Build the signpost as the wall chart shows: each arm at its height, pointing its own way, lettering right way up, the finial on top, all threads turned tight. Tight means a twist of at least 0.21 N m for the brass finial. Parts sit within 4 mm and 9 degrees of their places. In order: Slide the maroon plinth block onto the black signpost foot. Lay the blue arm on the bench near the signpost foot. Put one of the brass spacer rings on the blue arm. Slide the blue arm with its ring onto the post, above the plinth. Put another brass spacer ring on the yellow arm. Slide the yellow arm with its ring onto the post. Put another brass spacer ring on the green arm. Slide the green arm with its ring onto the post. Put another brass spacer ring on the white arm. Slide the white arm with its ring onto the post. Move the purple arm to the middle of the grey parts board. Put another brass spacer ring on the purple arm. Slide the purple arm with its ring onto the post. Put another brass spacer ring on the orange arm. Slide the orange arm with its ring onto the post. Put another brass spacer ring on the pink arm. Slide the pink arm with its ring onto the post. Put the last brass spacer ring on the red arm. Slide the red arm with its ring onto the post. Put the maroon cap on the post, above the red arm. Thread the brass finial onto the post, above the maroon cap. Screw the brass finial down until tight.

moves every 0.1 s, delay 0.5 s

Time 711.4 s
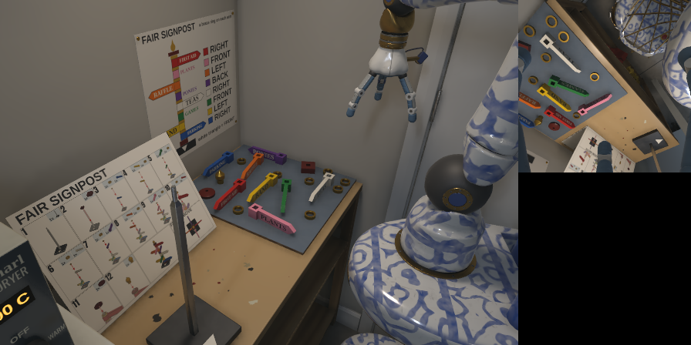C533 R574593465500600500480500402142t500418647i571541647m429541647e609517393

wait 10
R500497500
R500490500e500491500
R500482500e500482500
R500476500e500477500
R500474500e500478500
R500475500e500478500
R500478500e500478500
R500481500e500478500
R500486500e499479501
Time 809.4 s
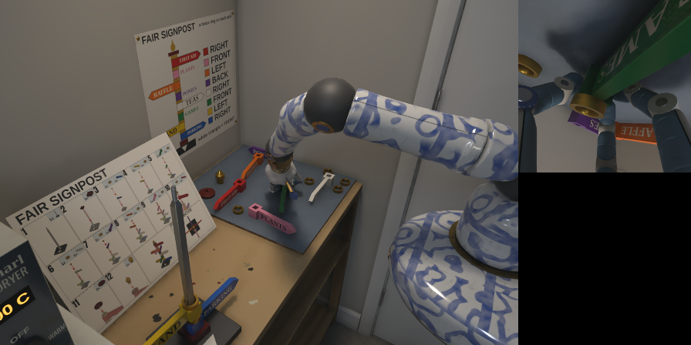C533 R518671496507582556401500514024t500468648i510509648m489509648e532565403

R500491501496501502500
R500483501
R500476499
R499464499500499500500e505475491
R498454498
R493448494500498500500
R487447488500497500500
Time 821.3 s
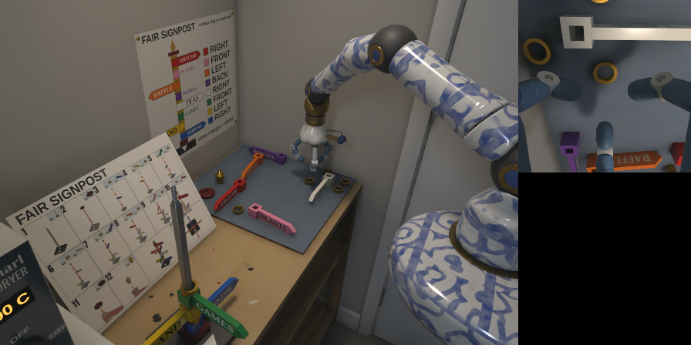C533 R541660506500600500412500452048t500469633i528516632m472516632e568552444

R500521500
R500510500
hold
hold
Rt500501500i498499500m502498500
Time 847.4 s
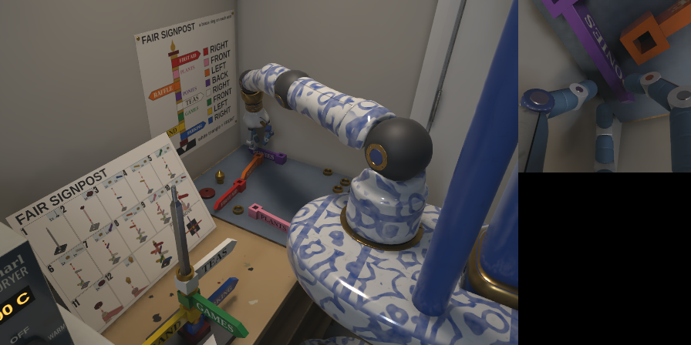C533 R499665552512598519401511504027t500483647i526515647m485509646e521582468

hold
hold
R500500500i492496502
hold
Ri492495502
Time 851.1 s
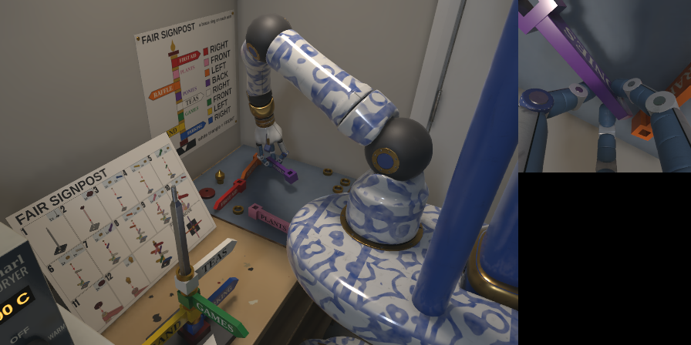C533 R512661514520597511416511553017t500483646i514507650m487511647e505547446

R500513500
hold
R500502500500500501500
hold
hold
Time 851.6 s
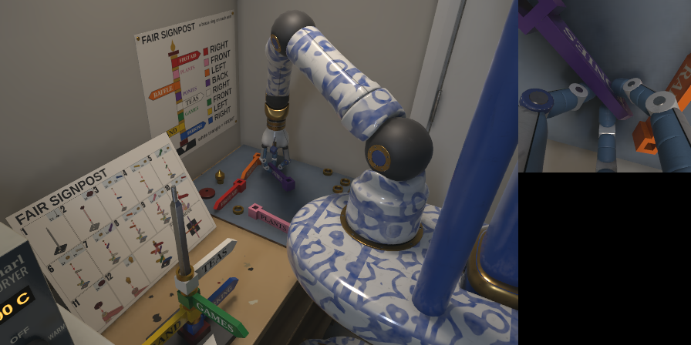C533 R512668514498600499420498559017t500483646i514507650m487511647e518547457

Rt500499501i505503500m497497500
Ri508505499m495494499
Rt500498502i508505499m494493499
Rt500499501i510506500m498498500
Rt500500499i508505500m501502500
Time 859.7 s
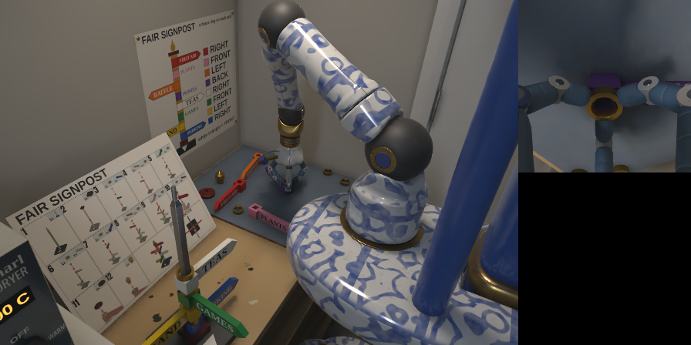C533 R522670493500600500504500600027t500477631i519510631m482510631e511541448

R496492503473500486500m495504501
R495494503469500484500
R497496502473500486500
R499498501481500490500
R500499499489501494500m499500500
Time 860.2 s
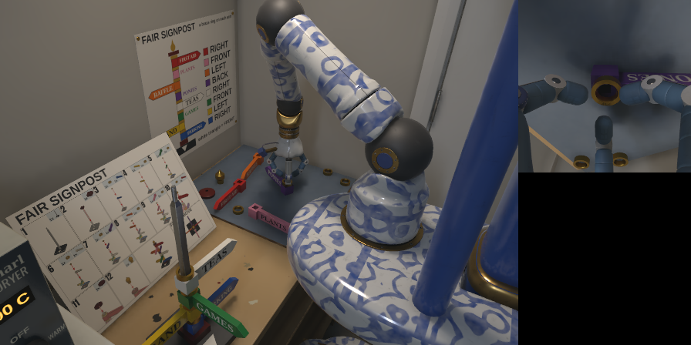C533 R522663493503600494504506600035t500474631i522512631m479512632e509539445

hold
R500501500499500500500
hold
Rt500507502i493496503m507496503
Rt500512506m497502505
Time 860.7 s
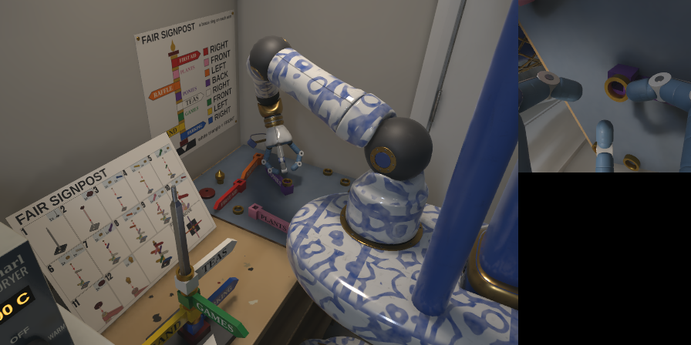C533 R520659493526584452510547588045t500469632i527515632m474515632e507563456

Rt500512505i493496503m495503505
Rt500514502i492496503m492505505
Rt500517498i492496502m493504504
Rt500514498i492496502m494503504
Rt500508500i492495502m494503504
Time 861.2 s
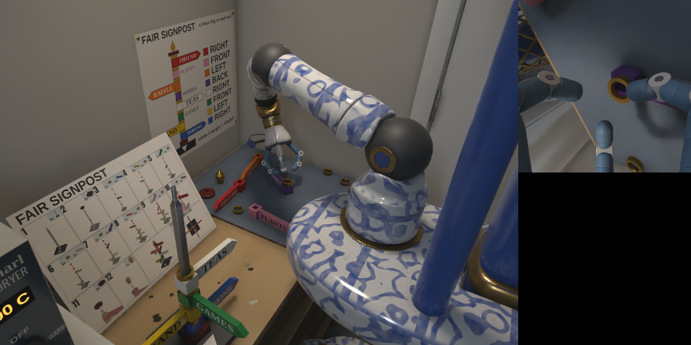C533 R520659493527582450511549587043t500470633i526515633m474515633e507564456

Ri492495501m495503503
Ri492495501m494504503
Rt500499502i495497502m494504503
Rt500499503i498499503
Rt500497504i500500503
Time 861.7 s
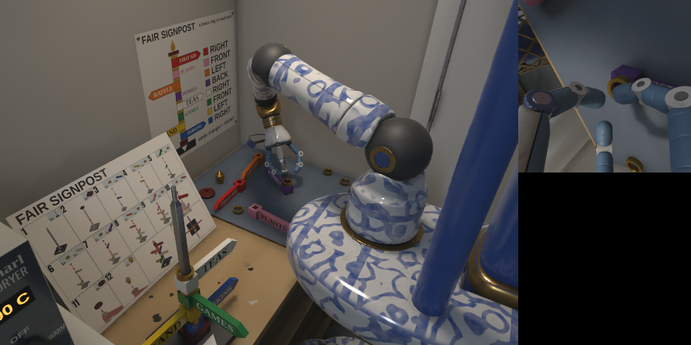C533 R520659493527582450511549587025t500494636i514508638m466519641e507564456

Rt500495506i502501504
R499500499t500494506i501501502
R494505496
R490512494500501500500
R491520495
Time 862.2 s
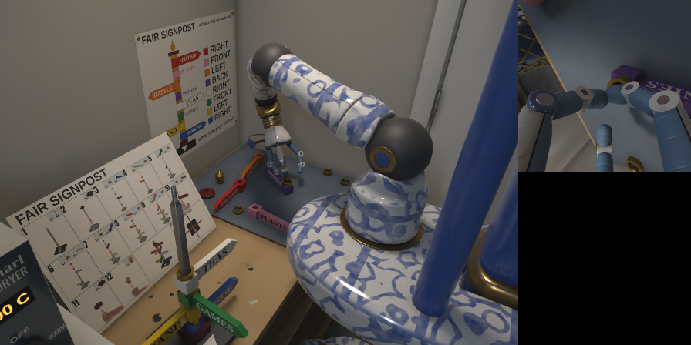C533 R520659493527582450511549587027t500495640i509505643m457525646e507564456

R496525498
R501522500
R503516501e500513502
R502508502
hold
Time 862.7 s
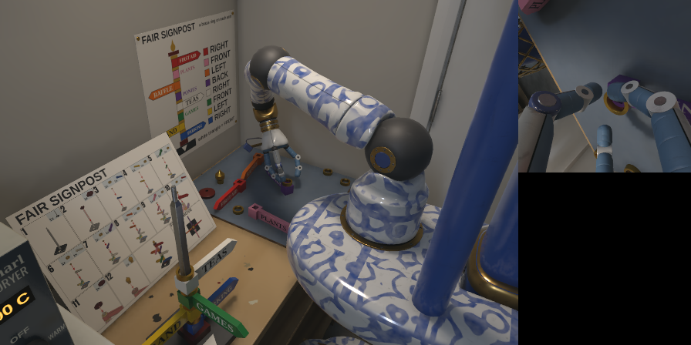C533 R517664491527582450512549586033t500488647i510506646m456525646e506567456

hold
hold
Rm509494500
Rm513492501
Rm513492500
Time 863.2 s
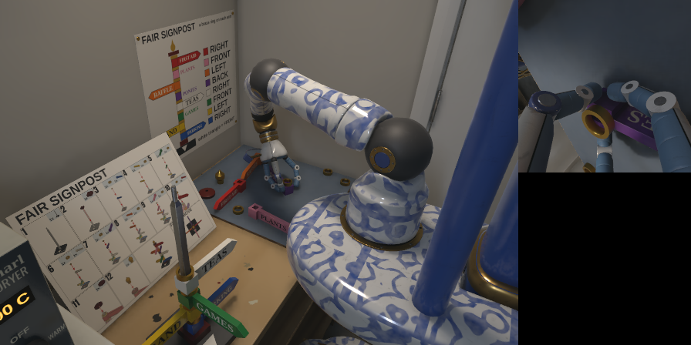C533 R518671491526582450512549586033t500488647i510506646m456525646e506573457

Rm512493500
Rm513493499
Rm514493498
Rt500501499i499501500
Rt500502498i497502500
Rt500504497i496503500
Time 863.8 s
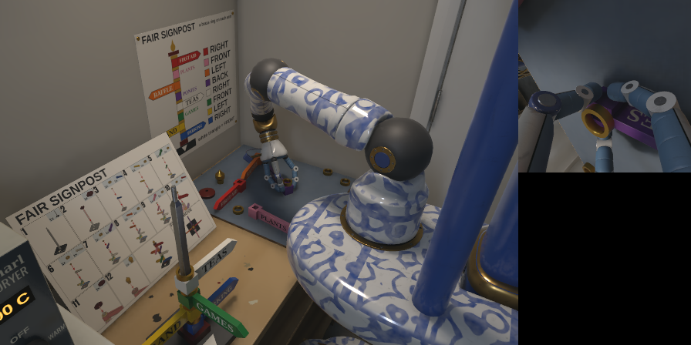C533 R518671491526582450512549586025t500488647i510506646m467519647e506572457

Rt500505497i495504500
Rt500506498i494505499
hold
hold
R501496499503500499500
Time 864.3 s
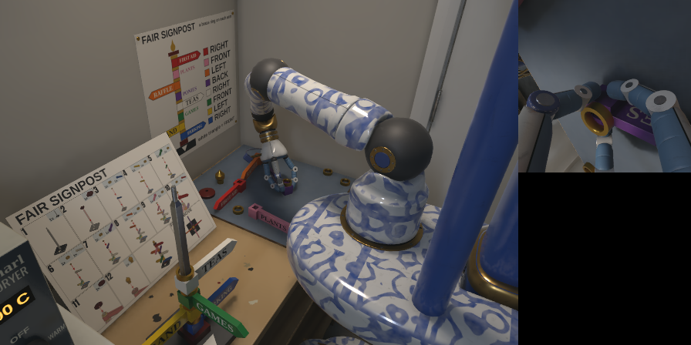C533 R518671491526582450512549587024t500487646i511505647m470517648e506572457

R501492499505500498500
R500484499
R499477499
R497468496
R493462490500499500500
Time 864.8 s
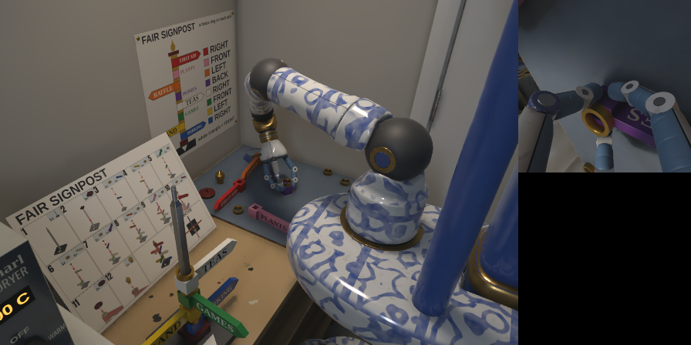C533 R518671491527583450512548587024t500489646i510506647m469518649e506572457

R488462481500498500500
R484465471500497499500
R480466460500497499500e485465461
R477466451499496499500e486464455
R476465446499495500500e491463452
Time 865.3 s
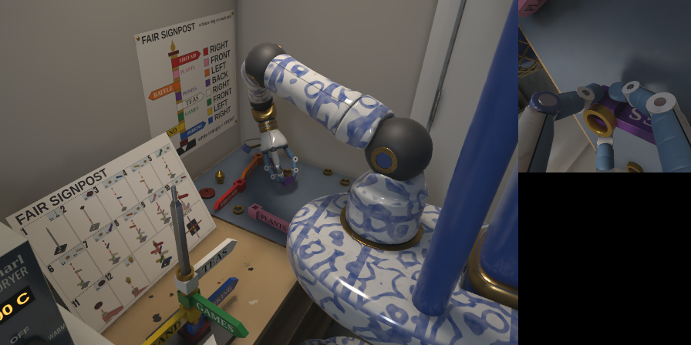C533 R517660490528584454512544589024t500490646i510507648m469519649e504563453

R477464445499495500500
R479463444499495499500
R480462445499494499500
R479462445499494499500
R480461445499494499500
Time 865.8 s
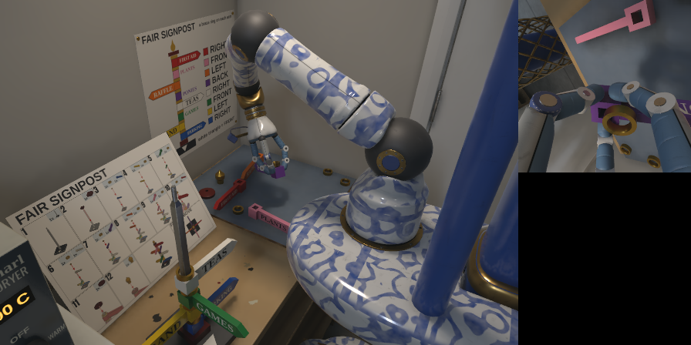C533 R508641471530585456507544590023t500491646i510508648m469519649e498544435

R480460446499494499500
R480460446499494500500e524476464
R479460446498494500500
R478460446498494499500
R477460447499493499500
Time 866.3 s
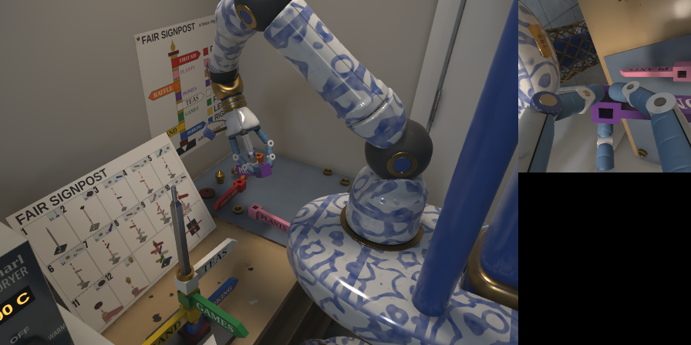C533 R497622442535585460498543590023t500491646i510508648m469519649e502523409

R476461447499493499500
R475462446499494500500
R474463446499494500500
R475465446499494499500
R476468446499494499500e495505482
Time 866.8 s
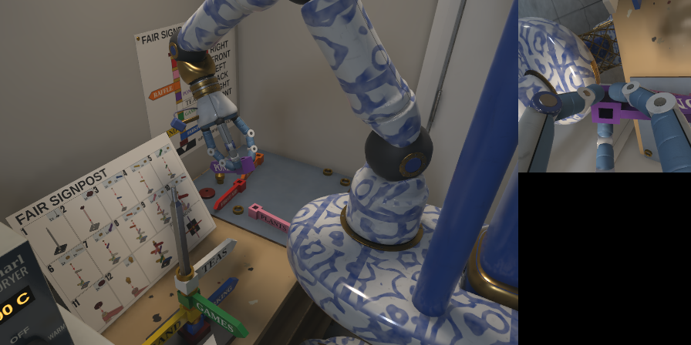C533 R486599411540585465486544589023t500491646i510508648m469519649e518509389

R479473451499495500500
R483478459499496500500
R488484471499497500500
R492490480499498500500
R496495490
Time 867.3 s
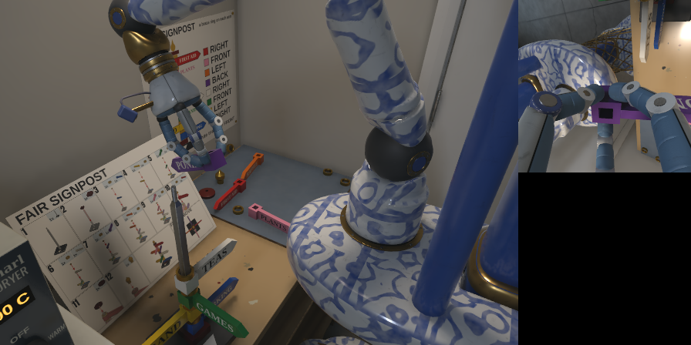C533 R474581384544584470476544587023t500491646i510508648m469519649e522508381

hold
R500500500
hold
R501500501
R505504509
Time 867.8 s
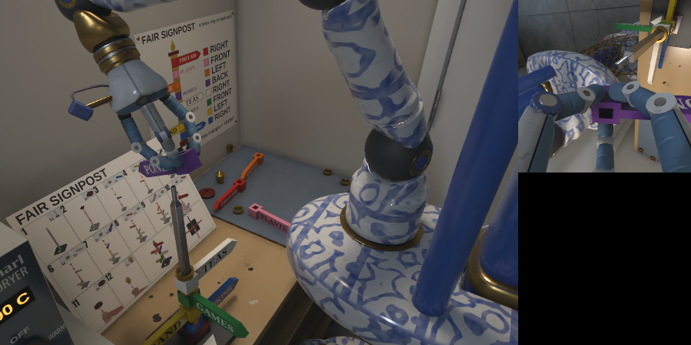C533 R468573370546584472471544585023t500491646i510508648m469519649e520510377

R511509519501501501500
R520515532502501502500
R527521541503502504500
R533525546503502504500
R535527547504502504500
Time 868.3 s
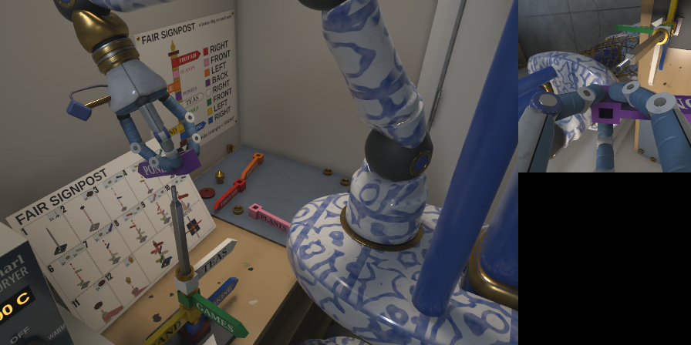C533 R469573370546584471471544585023t500491646i510508648m469519649e520510377

R536530547504502505500
R537532545505502505500e521492513
R536534544505502505500
R534536542505502505500
R532539543506503505500
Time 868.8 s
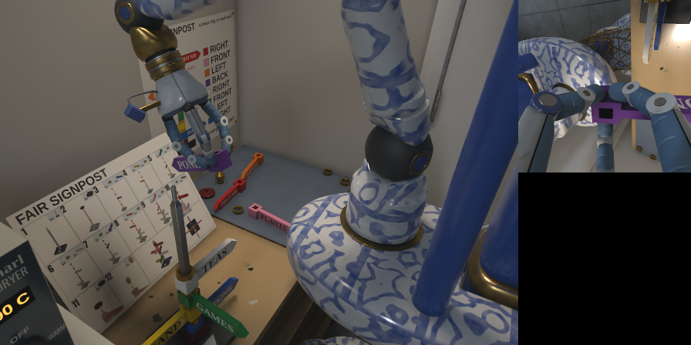C533 R481584389540587472472540587023t500491646i510508648m469519649e528504383

R531541543506503505500
R528543542506502505500
R526544542506502505500
R523546543507503505500
R521546543507503505500
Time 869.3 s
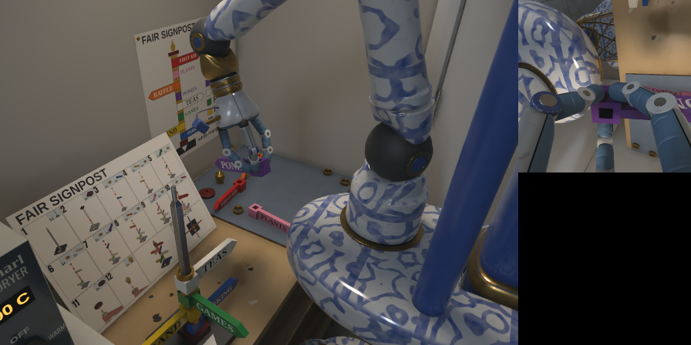C533 R499602412531592476473532591023t500491646i510508648m469519649e538500391

R520546544507503505500
R518546546506503505500
R517546547506503505500
R517545546506502505500
R517541543506502505500e491527550
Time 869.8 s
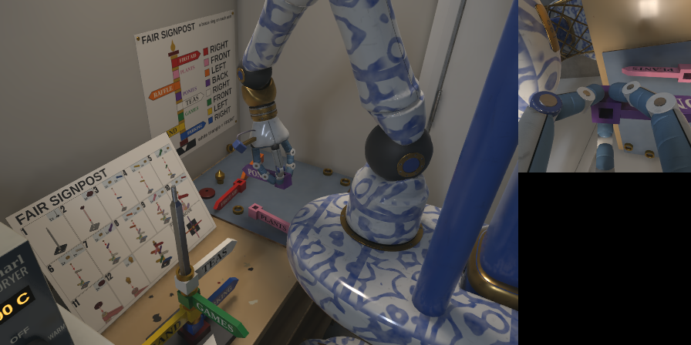C533 R513626434522596483476522594023t500491646i510508648m469519649e527504396

R515536539505502504500e498525547
R511527529504502503500e504518536
R508518520503501503500e506511525
R504509510e505505513
hold
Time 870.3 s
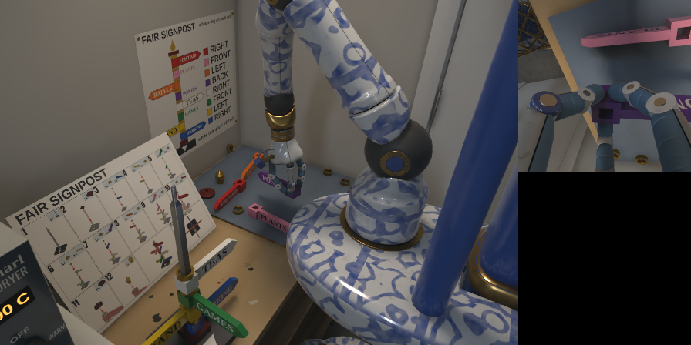C533 R521650457514599490479512597023t500491646i510508648m469519649e512517418

R499500501501500500500
hold
hold
R500506500501500501500
R500513500
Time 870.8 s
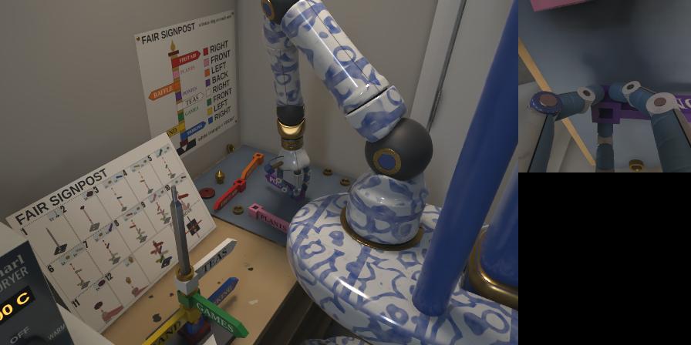C533 R526660469509599494481507598023t500491646i510508648m469519649e512526435

R500517500501499501500
R500518500
R500516500
R500511500
R500505500
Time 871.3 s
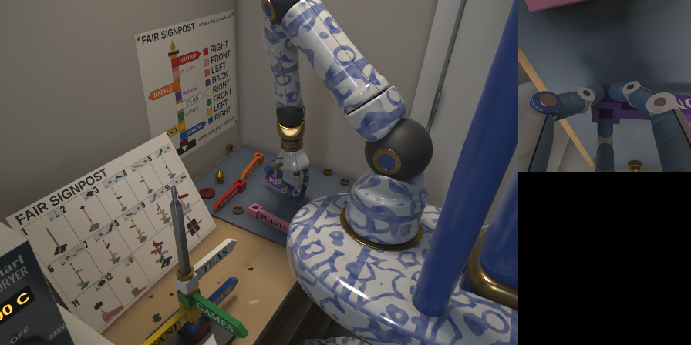C533 R525662469509600496481506598023t500491646i510508648m469519649e513527435

hold
hold
Rt500497502i500497499m491505500
Rt500494503i500496498m483510500
Rt500493503i499495497m481511500
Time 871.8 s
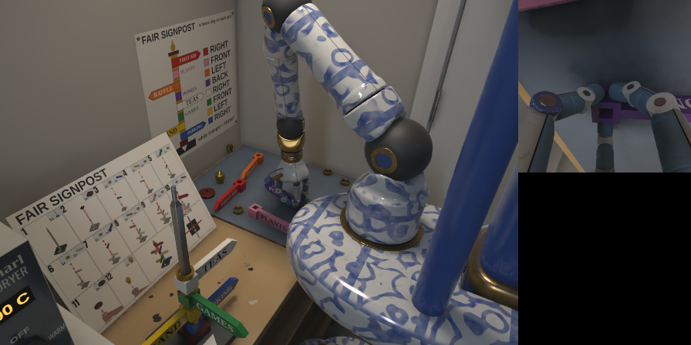C533 R525670469508600496480505598023t500491646i510508648m469519649e513532442

Rt500498501i500498499m485508499
Rt500502499i500501501m497501498
Ri500503501m503498498
Rt500503499i500502501
Rm503498499
Rt500501499
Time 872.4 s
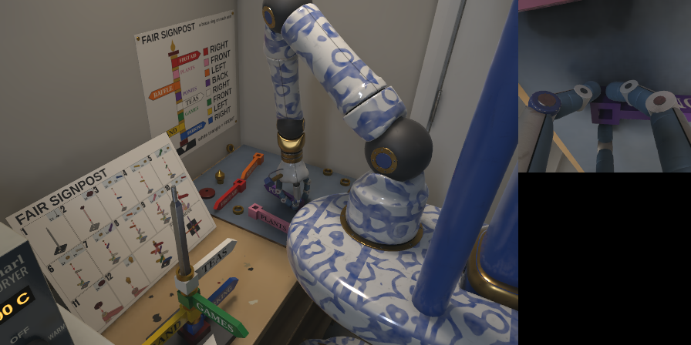C533 R525670469508600497480505598036t500485648i510504646m455527649e513532442

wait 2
R499489499
R497477499501500500500
R495470505502498500500
R494470512503495500500
R493478517503494500500
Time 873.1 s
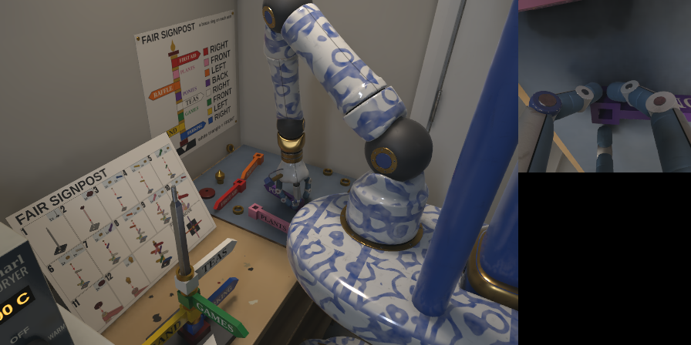C533 R525670469508600497480505598034t500489646i510506647m455526647e513532442

R494488517503494499500
R497495512502496499500
hold
hold
R500500500
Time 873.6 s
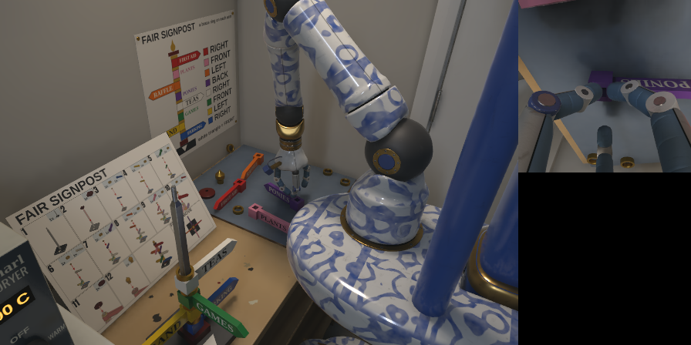C533 R523657472508600500475501597034t500488646i510506647m455526647e514524433

R499500502501499500500t500491499i510506498m512493493
R497499510502497501500t500477494i524514494
R494498522504493501500t500479494i521513494
R489499537507488501500t500483495
R484500548510485502500
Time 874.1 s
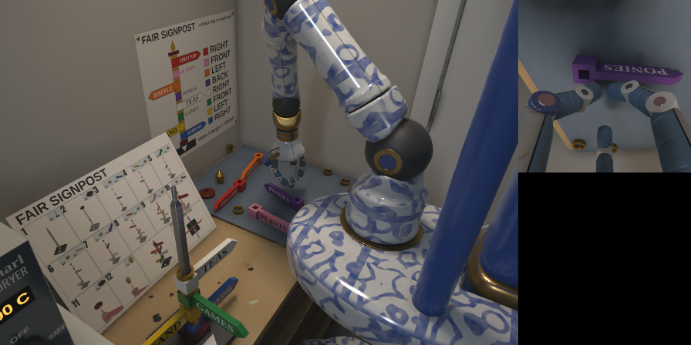C533 R522656476508600503471500596034t500488646i510506647m455526647e513524432

R479500555511482503500
R475499558512481504500
R471500558512480505500
R469500556512480506500
R466499555512479508500
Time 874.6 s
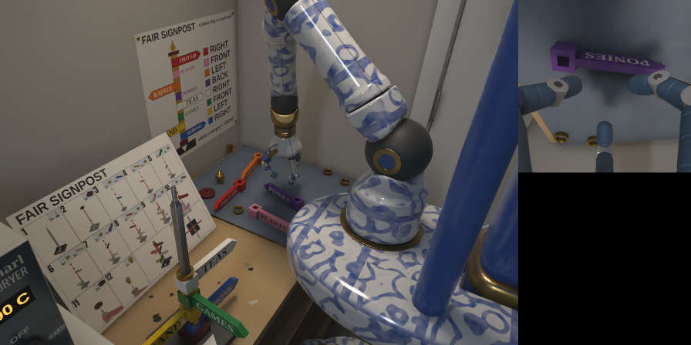C533 R519655485507599509462494592056t500466640i530518641m467519640e514525435

R463500553512479508500
R462503553511481509500
R462506552509483509500
R469511550506487507500e510543528
R476515545504492505500e500547521
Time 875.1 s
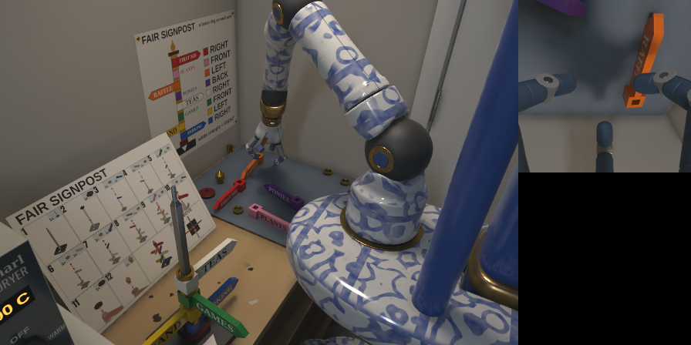C533 R505655515493596528434474571060t500462640i533519640m467519640e519532447

R483515533e497541515
R491511522
R496505511
hold
hold
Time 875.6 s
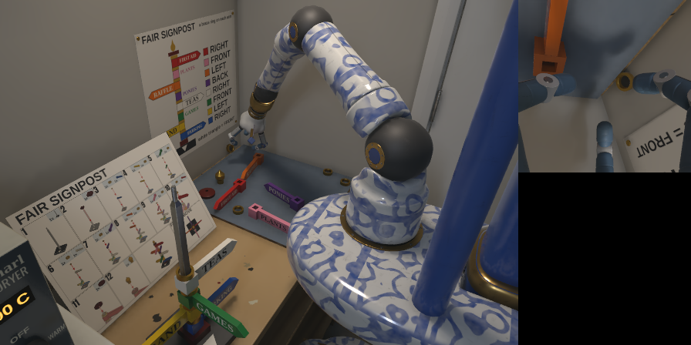C533 R485658542471589537421457543060t500462640i533519640m467519640e527548463

hold
Rt500496506i493495503m507496503
Rt500506507
Rt500506507i495497503m506496503
Rt500520498i500500504m501499504
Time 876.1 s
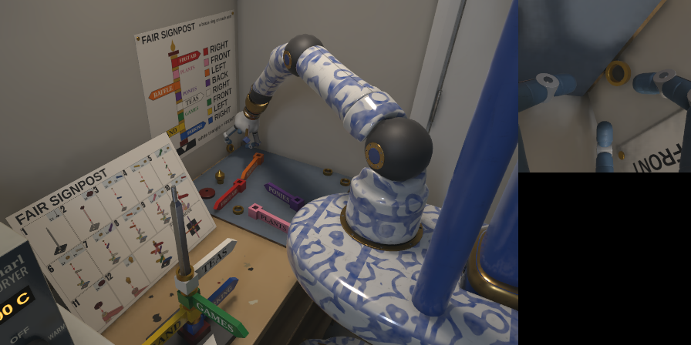C533 R480663552468587537420454540060t500462640i533519640m467519640e526562467

Rt500523494i502502503m498501503
Rt500524492
Rt500520493m499501501
Rt500518493
Rt500517492
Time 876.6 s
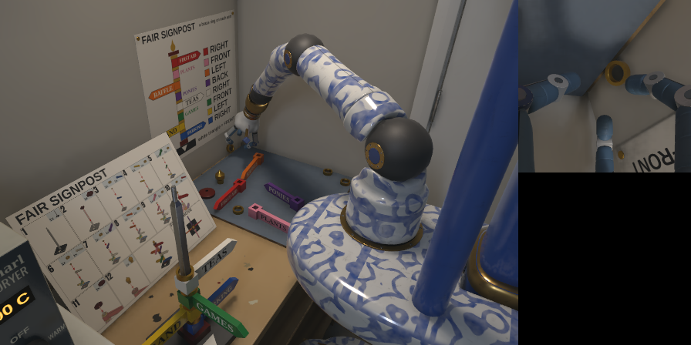C533 R480663552468587537421454540046t500470647i527516644m473515644e526561467

Rt500517491
hold
hold
R498505502
R495511503500501500500t500501496
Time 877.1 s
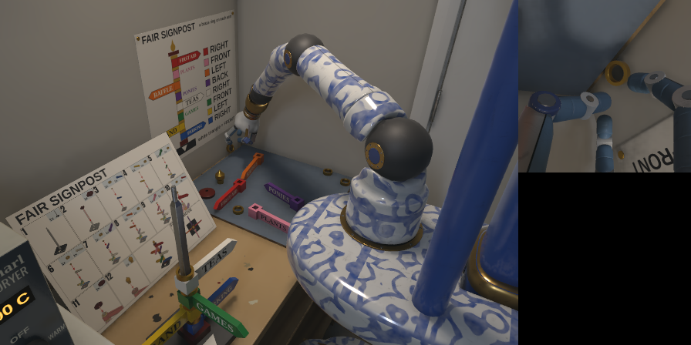C533 R480663552468587537421454540030t500501636i529517646m471517646e526561467

R493515503500502500500
R492516502500502500500
R493517503t500501496
R493516503501501500500
R494512503t500501497
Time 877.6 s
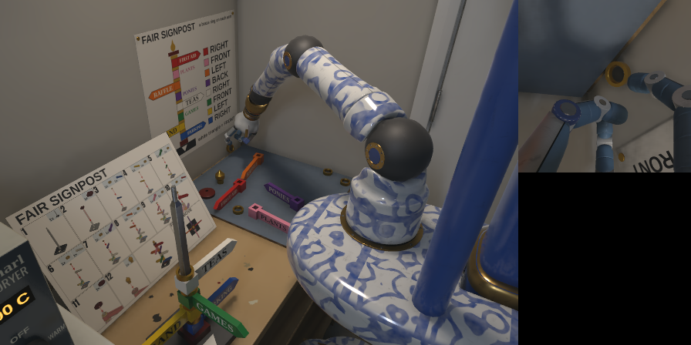C533 R480664553468587538421454540039t500515628i529517646m471517646e526562468

R496508502
R498505501
hold
hold
Rt500500501i501500501
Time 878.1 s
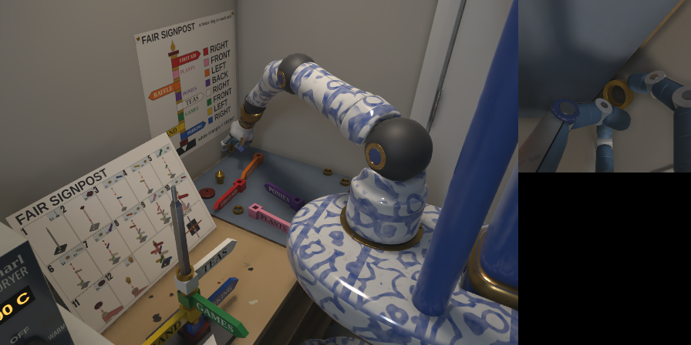C533 R476672554469587538422454542041t500517622i529517646m471517646e522573468

Ri492495501m508495500
Rt500499502i492495502
Ri489494500
Ri496497499
Rt500501498i498499498m502499500
Rt500501497i499500497m504499500
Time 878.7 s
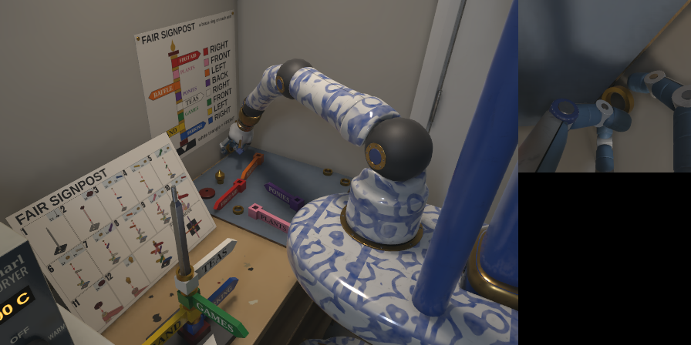C533 R475674555469587539422454542041t500518621i529517647m471517646e522576468

Ri499501497m506499499
Rm507499499
Ri498501499m507499498
Ri497501501m506500498
hold
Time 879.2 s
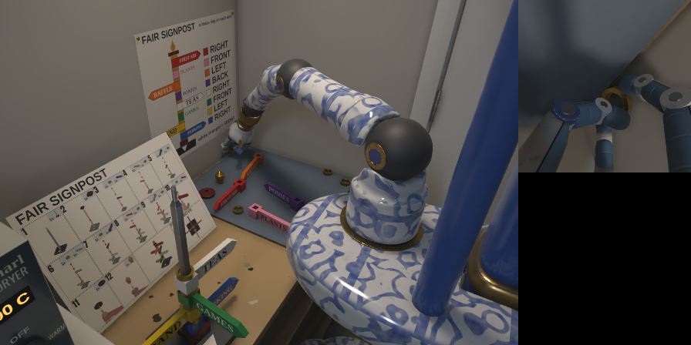C533 R475674555469587539422454542029t500517622i521512647m477513647e522576468

hold
R504490498
R508481495
R513473490498501498500
R517471485497502496500
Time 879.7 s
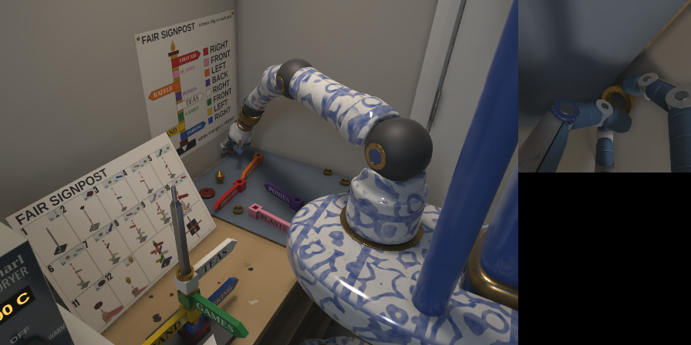C533 R475674555469587539422454542030t500518620i524514647m481512646e522576468

R522474478494503493500
R527480470492504490500
R533487461488506487500
R537493453486507484500
R540497447484508482500
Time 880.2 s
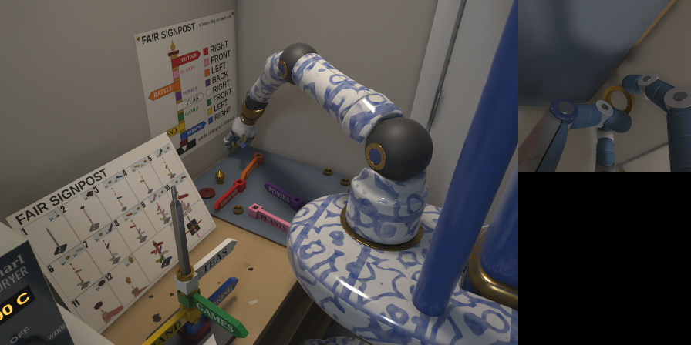C533 R479666552471588538421455543030t500518620i524514647m481512646e523566467

R539498443483508481500
R538499441482509482500e478492478
R537499440482509482500
R535499439482508482500
R533499439482508483500
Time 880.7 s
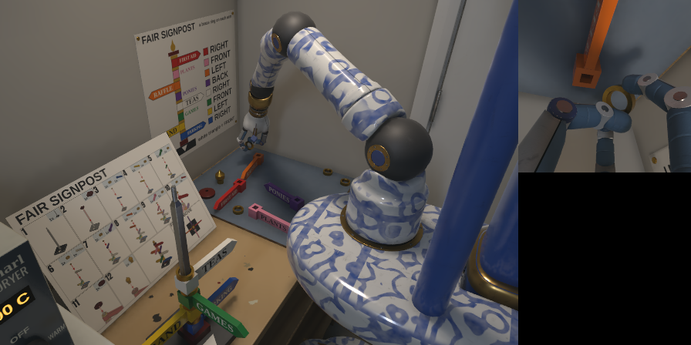C533 R498659530496598521420484557030t500518620i524514647m481512646e516546456

R530500440482508484500
R526500442482508485500
R521500450484506487500
R517500459486505489500
R511500471490504492500
